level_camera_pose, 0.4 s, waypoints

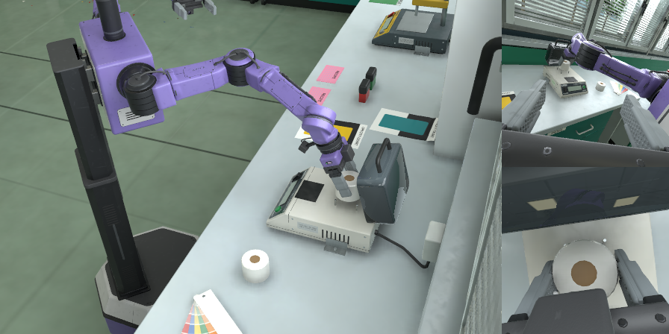R 193 1085 1239, 39 91 -15, -36 0 -93, 72. L -229 841 1851, 46 7 -89, -88 -11 -46, 94. Camera 1230, -4 63 77, 100 7 0
R548771560539591485464500407072 L443710713546507411412489454094

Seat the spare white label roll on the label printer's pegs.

R548772560539591487464502407060
